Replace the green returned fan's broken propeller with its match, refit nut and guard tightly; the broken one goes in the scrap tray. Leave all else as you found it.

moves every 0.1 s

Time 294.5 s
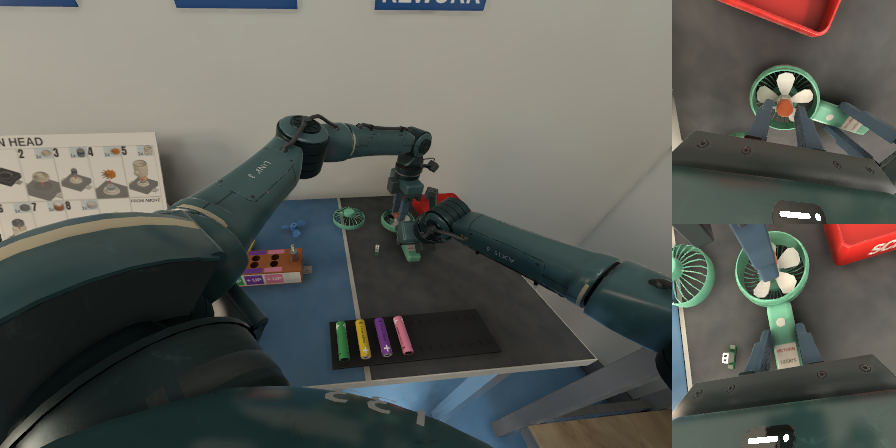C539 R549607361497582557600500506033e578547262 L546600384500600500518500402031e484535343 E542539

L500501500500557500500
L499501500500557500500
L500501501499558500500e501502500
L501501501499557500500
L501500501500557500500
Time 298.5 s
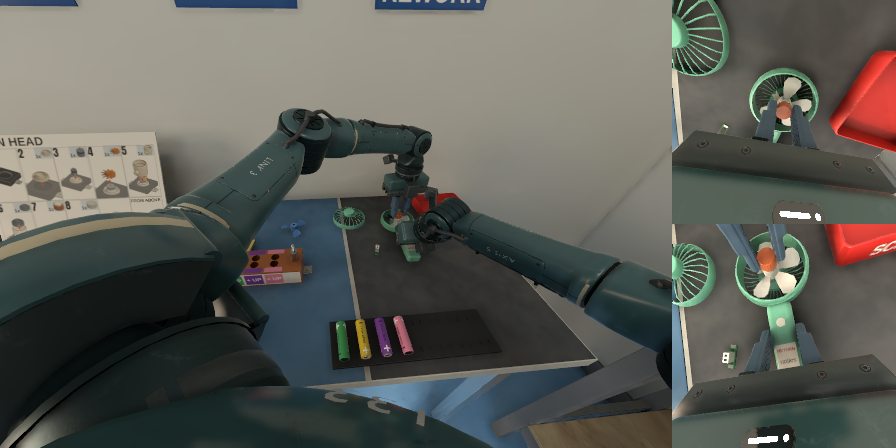C539 R549607361496582557600500507033e578547262 L546600384500600501595500532021e485532343 E542539

L500499499500467500500
L500499499499487500500
L500498499
L500498499
hold
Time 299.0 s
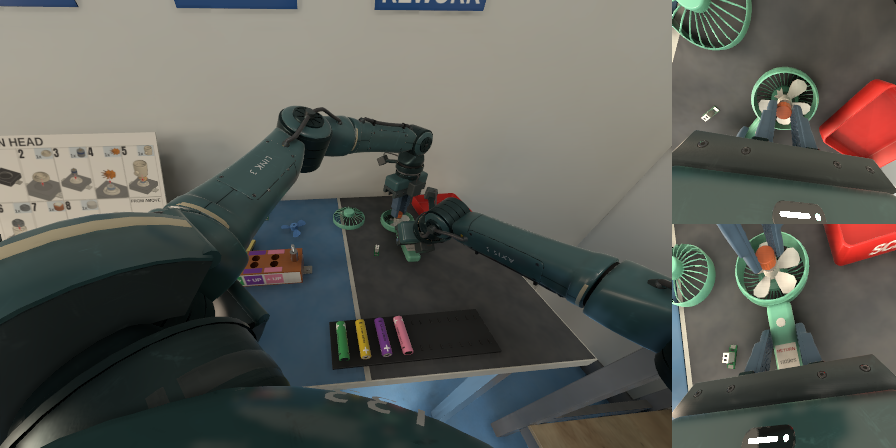C539 R549608361496582557600500507033e578547262 L546599383500600500587500550021e485531343 E542539

hold
hold
L498489501500501500500
L493478501500503500500
L475479502500506500500e471483505
L455489502499509500500e452483507
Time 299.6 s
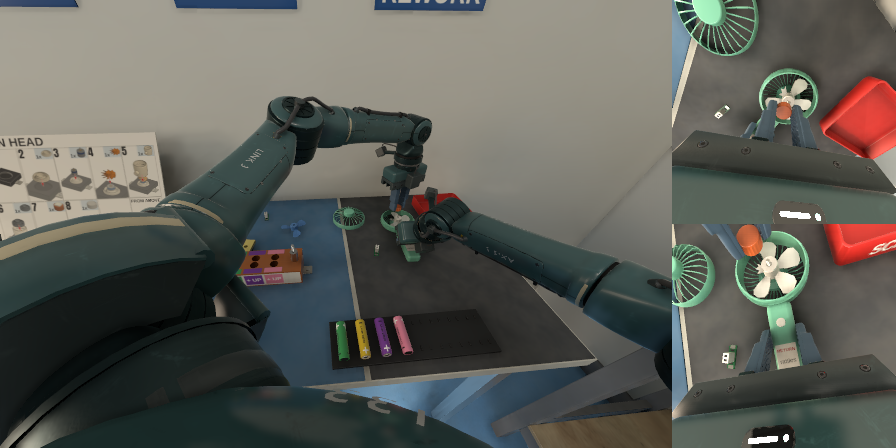C539 R548608361496582557600500507033e577547262 L541592384500600501589500546021e479527344 E542539

L444496498499510500500
L444498491499510500500
L448500482500510501500
L450500474500510501500
L453501468499510501500
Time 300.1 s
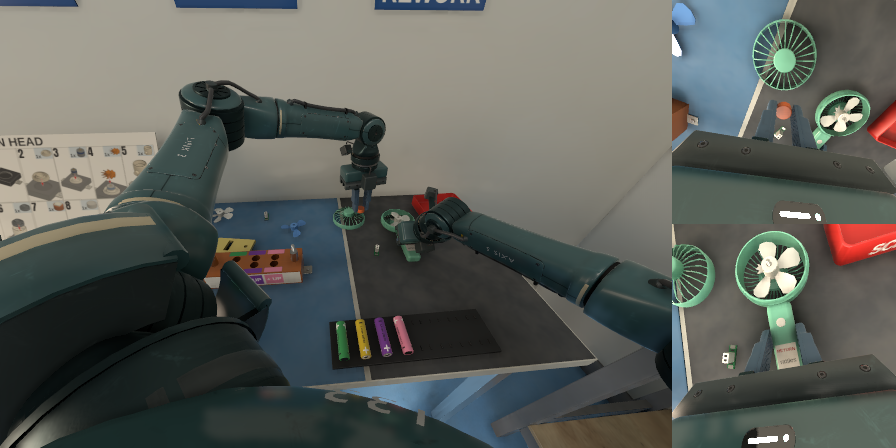C539 R549607361497582557600500506033e578547262 L513591377500600501596500529021e447523344 E542539

L455505467499510500500
L462518472499510500500
L470530478499510501500
L484535488499509501500
L494533496500506501500
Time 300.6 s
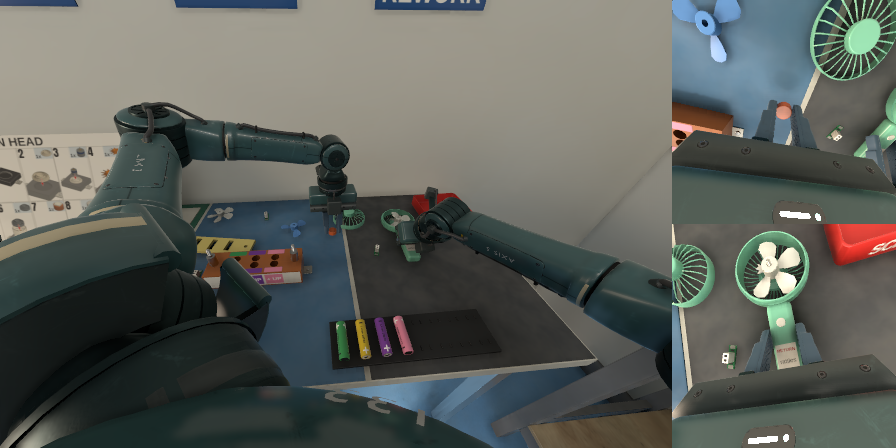C539 R549607361497582557600500506033e578547262 L496601363500600500599500511021e428531339 E542539

L499525500500503500500
L501515501500501500515
L501507501
hold
hold
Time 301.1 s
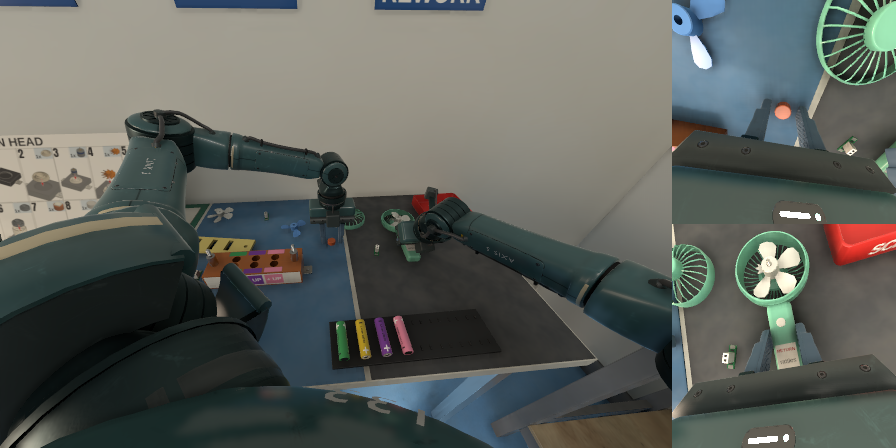C539 R549607361497582557600500506033e578547262 L496608363500600500600500509036e429532340 E542539

hold
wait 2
R499503499 L500485501
R499500499499500500523 L502469502
R499499499 L510461508
L520464515
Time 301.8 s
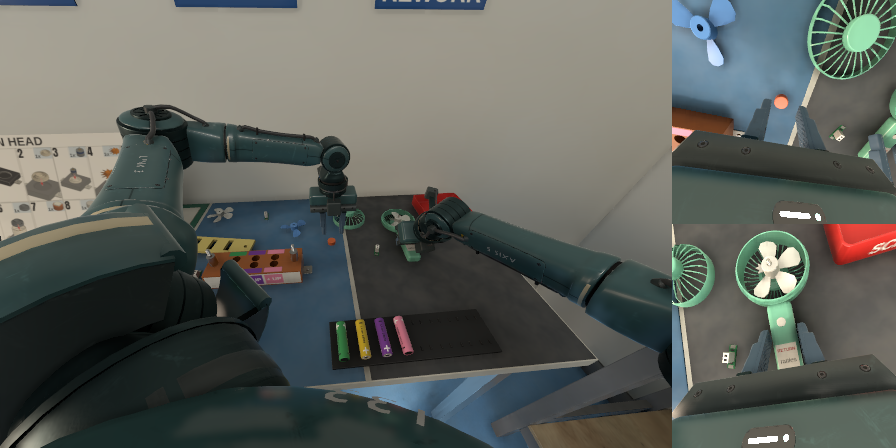C539 R549607361497582557600500506042e578546262 L497598365500600500600500508036e429530340 E542539

L532477524
L539491529
L542500531
R500498500 L544501530
R500488497 L547501524
